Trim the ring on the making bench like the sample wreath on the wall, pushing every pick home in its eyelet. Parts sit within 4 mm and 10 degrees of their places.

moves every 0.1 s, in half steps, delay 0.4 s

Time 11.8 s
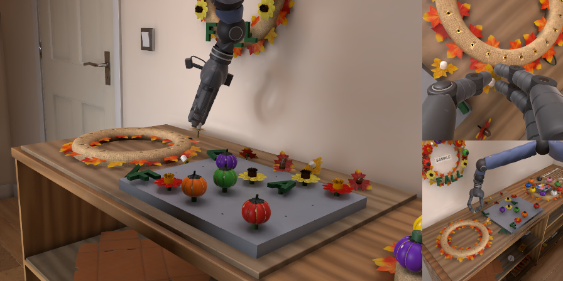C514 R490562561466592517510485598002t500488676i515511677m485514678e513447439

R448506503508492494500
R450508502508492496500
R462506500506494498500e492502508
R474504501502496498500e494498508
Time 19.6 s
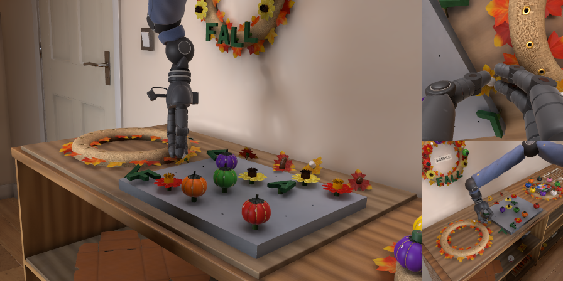C514 R479578537500596471482528594005t500485676i515512677m485514678e488441465

R465456598538524542500
R473480611538524546500m500496498
R482498613536522544500
R491514599530518537500
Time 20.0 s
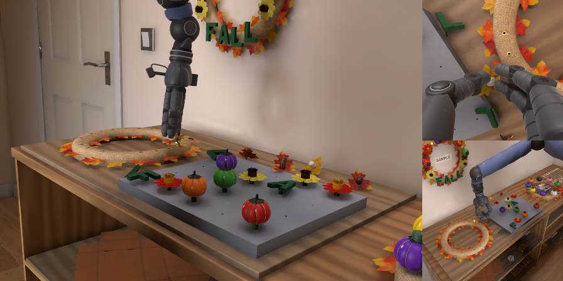C514 R473564543484598487488511599005t500485676i515512677m485514678e499435454

R500522580523514529500
R507524556517510519500m500496499
R510522534511506513500e494548508
R505514516506504508500e496526506
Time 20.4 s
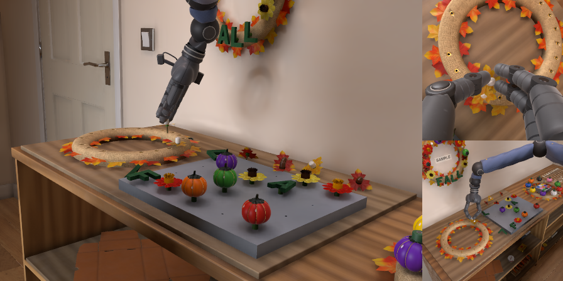C514 R467560567455588516505485599005t500485676i515512677m485513678e509449445

R500504506e496512504
Re496508502
hold
hold
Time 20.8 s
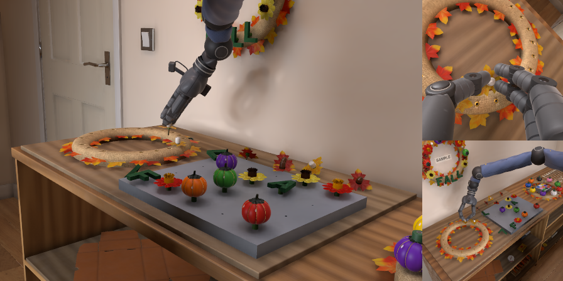C514 R469565578445579526513477596004t500485676i515512677m485513678e509462446

hold
R496498500
hold
R496496500
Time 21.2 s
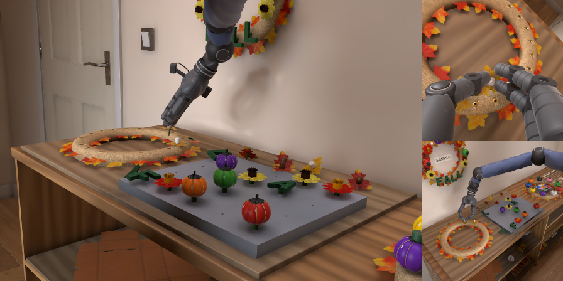C514 R469565578445579528514476596004t500485676i515512677m485513678e509463445

R496496500
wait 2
R506498504502498498500
R514498507506496496500
R523498511508494494500
R527498511508494492500
R525496511508494492500
